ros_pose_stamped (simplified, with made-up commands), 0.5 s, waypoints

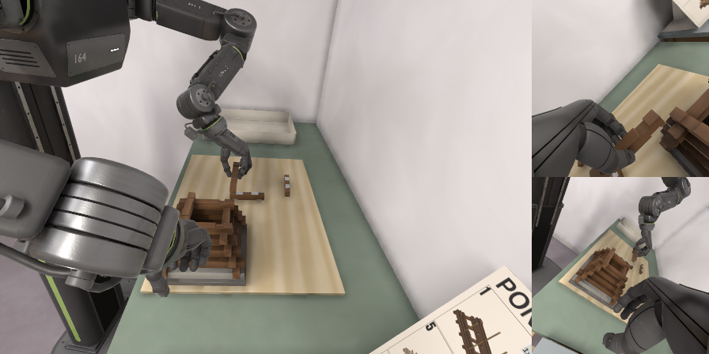R 425 -379 241, 0 0 -100, 0 100 0, 28, tips 13 19 105, 18 60 106, 3 59 105, -11 60 102, -23 61 92. L 424 15 167, 0 0 -100, -100 -7 0, 13, tips 13 -26 105, 17 -52 106, 3 -52 105, -11 -51 103, -23 -48 92. Base. Camera 557 -619 556, -7 85 -52, 99 13 8
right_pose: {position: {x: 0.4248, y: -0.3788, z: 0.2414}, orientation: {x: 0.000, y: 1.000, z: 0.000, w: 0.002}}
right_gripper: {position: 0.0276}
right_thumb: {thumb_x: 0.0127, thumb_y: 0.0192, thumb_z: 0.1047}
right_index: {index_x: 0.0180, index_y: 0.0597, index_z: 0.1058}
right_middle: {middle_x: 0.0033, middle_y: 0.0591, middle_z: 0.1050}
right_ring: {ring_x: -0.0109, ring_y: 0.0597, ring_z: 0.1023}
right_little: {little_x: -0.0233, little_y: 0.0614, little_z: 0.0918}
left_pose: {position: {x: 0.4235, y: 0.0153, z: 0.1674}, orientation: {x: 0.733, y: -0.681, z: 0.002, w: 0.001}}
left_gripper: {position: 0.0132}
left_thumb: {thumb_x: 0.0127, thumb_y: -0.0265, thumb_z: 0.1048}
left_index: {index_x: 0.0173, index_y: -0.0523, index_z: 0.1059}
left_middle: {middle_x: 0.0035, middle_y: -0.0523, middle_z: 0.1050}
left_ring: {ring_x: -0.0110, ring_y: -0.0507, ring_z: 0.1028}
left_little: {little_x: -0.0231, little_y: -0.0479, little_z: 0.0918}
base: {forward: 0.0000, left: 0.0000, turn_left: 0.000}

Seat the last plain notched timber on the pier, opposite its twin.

right_pose: {position: {x: 0.4247, y: -0.3797, z: 0.2412}, orientation: {x: 0.000, y: 1.000, z: 0.000, w: 0.002}}
right_gripper: {position: 0.0273}
right_thumb: {thumb_x: 0.0129, thumb_y: 0.0199, thumb_z: 0.1047}
right_middle: {middle_x: 0.0033, middle_y: 0.0593, middle_z: 0.1058}
right_ring: {ring_x: -0.0109, ring_y: 0.0598, ring_z: 0.1023}
right_little: {little_x: -0.0233, little_y: 0.0607, little_z: 0.0918}
left_pose: {position: {x: 0.4235, y: -0.1082, z: 0.1670}, orientation: {x: 0.739, y: -0.673, z: 0.000, w: 0.000}}
left_gripper: {position: 0.0000}
left_thumb: {thumb_x: 0.0127, thumb_y: -0.0306, thumb_z: 0.1040}
left_index: {index_x: 0.0176, index_y: -0.0500, index_z: 0.1051}
left_middle: {middle_x: 0.0035, middle_y: -0.0518, middle_z: 0.1047}
left_ring: {ring_x: -0.0108, ring_y: -0.0497, ring_z: 0.1025}
base: {forward: -0.0001, left: -0.0001, turn_left: 0.000}
